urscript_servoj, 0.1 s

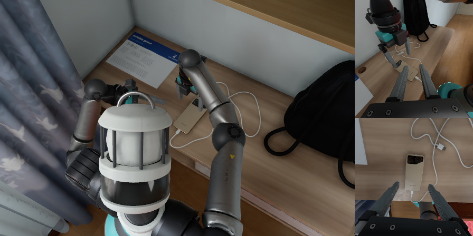R joints 85 -16 -76 46 -103 98 64, 444 150 113, -1 0 -100, -6 -100 0, 80. L joints 4 35 30 136 87 -97 159, 340 195 183, 50 -66 -57, -79 -61 1, 30. Torso joints 186. Camera -70 -190 1073, 39 31 -87, 55 -84 -5
servoj([1.4893, -0.2871, -1.3315, 0.7961, -1.8020, 1.7045, 1.1232]) # right
rq_move(0) # right
servoj([0.0698, 0.6081, 0.5255, 2.3654, 1.5197, -1.6874, 2.7784]) # left
rq_move(158) # left
set_torso([0.186])

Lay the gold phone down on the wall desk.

servoj([1.5195, -0.2937, -1.3168, 0.7824, -1.7873, 1.7285, 1.1177]) # right
servoj([0.0704, 0.6085, 0.5244, 2.3653, 1.5191, -1.6874, 2.7790]) # left
